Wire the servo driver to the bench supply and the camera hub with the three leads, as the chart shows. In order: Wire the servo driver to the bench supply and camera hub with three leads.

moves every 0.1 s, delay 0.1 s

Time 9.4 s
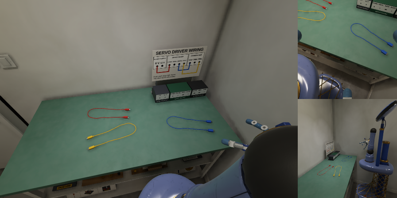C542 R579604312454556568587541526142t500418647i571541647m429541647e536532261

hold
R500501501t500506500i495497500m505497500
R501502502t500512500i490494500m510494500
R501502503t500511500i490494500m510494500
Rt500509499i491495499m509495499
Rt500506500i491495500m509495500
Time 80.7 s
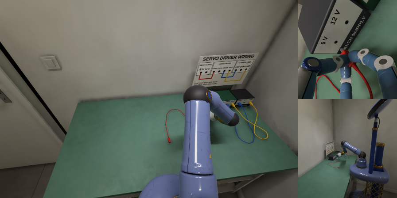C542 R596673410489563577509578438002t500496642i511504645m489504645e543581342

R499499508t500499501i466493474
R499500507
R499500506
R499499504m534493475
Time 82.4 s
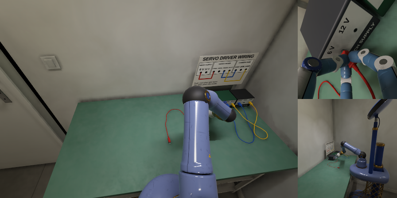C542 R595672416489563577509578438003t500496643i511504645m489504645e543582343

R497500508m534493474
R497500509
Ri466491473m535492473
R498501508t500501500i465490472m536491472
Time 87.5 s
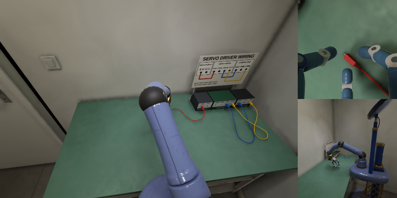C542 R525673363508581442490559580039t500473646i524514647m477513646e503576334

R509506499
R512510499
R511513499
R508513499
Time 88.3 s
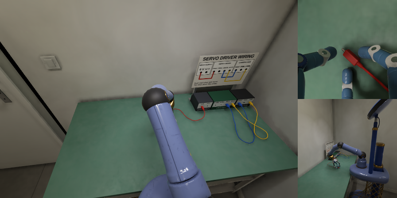C542 R531681362508581442490559580039t500473646i524514647m477513646e506581337

hold
hold
Rt500504500i496499500m504499500
R500502500
Rt500504500i496499500m504499500
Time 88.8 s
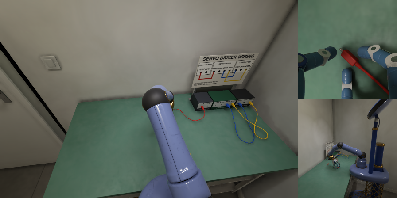C542 R531682362508581442490559580037t500473646i523513646m477512646e506581337

R500502500t500504500i496499500m503499500
R500502499t500504501i497499501m503499501
R500503499t500504500i497499501m503499501
Rt500505500i497499501m503499501
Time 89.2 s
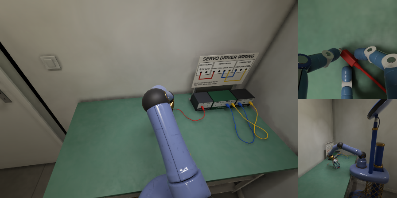C542 R531683362508581442490559580026t500479647i518510646m482510646e506581337

Rt500506500i496499501m504499501
R500502499i496500501m504500501
Rt500505500i496499500m504499500
R500500500t500505500i495499500m505499500
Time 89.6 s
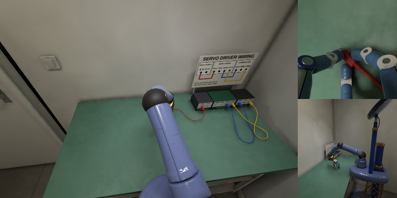C542 R531683362508581442490559580015t500485647i514506646m486506646e506581337

R500498500t500502499i498501499m502501499
R500496499t500505497i492497496m508498496
R500493499t500509494i486493491m514494491
R500490500t500511493i482491489m518491489
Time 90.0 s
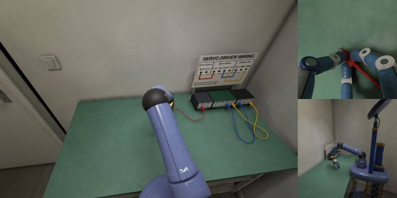C542 R531682362508581442490559580009t500491645i513505646m488506646e506580337

R500490500t500508495i483493490
R500493500t500505497i483494490m517494490
Rt500504498
Ri482495490
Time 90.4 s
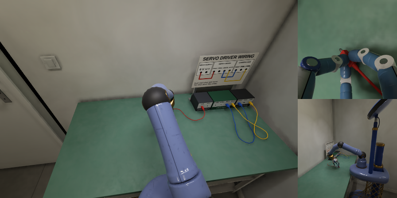C542 R531679362508581442490559580004t500495642i512504645m488504645e506579336

Rm518495490
R500499500t500506496i479493487m521493487
R500495500t500514491i470488477m530488477
R503490501500501501500t500515490i468487475m531487475
R513480505500506501500t500514491m532487475e509494500
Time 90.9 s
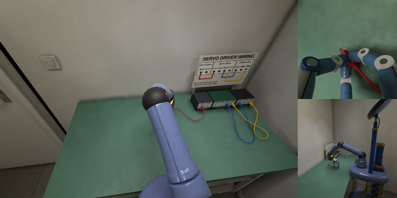C542 R531678362508581442490559580003t500496642i512503645m489503645e506578336

R524473510500512500500i468487475
R531475512500520500500t500512493
R533481512499527500500t500511493i468488474
R533487511499529500500i467488474m533488474
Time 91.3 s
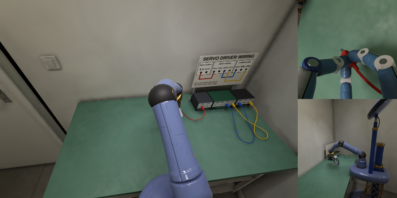C542 R540668366495581442507558581001t500497641i511503645m489503645e517576338

R531490511500529500500
R531491511500530500500
R531492511500530501500
R531494510500530501500
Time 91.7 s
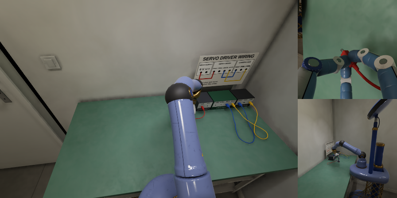C542 R551664371474581447536559572001t500497641i511503645m489504645e528578341

R530495510500530500500t500510494i466489473m534488473
R530496510501529500500e528505501
R531497510501529500500
R531498511500530500500
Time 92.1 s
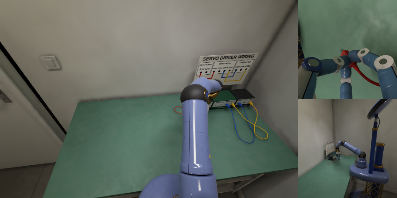C542 R563662376454581463563559551001t500498641i511504645m489504645e541580342

R530498510500530500500t500508495i466488472m534488472
R530499510501530500500
R530499510501529500500
R530500510500529500500t500508496i465489472m535489472
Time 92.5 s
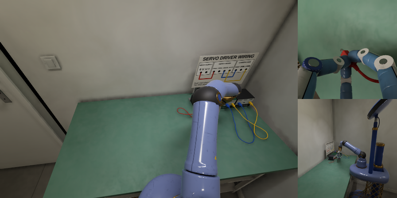C542 R577661382442581489579559516001t500498641i511503645m489504645e555581340

R529501510500529500500
R528502510501530500500e512499496
R529502510501530501500t500506496i466490474m534490474
R529503510501529502500
